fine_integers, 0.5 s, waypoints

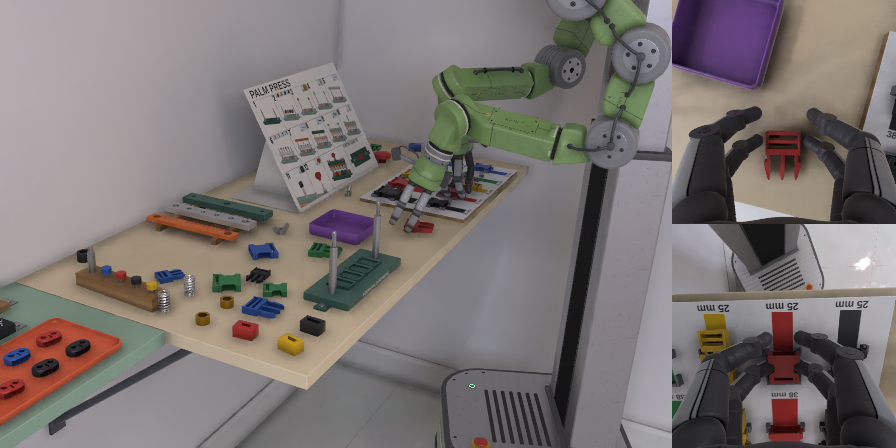R 238 -74 27, -14 6 -99, 40 92 0, 23, tips 18 -20 146, 18 19 147, -18 18 146, -18 -18 146. L 367 121 24, 37 -6 -93, -17 -99 0, 49, tips 18 33 147, 18 -33 147, -18 -33 147, -18 33 147. Base. Camera 412 1773 657, 6 -93 -37, -100 -8 4
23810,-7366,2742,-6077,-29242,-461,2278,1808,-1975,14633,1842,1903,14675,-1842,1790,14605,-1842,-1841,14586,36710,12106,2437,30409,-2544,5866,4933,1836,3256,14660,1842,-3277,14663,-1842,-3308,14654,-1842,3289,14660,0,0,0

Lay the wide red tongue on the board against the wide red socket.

23815,-7419,2651,-6083,-29256,-470,4715,1808,-3180,14626,1842,3140,14676,-1842,3188,14670,-1842,-3214,14667,36633,12143,2316,30401,-2554,5882,898,1836,1109,14173,1842,-475,13891,-1842,-593,13915,-1842,538,13924,7,2,2
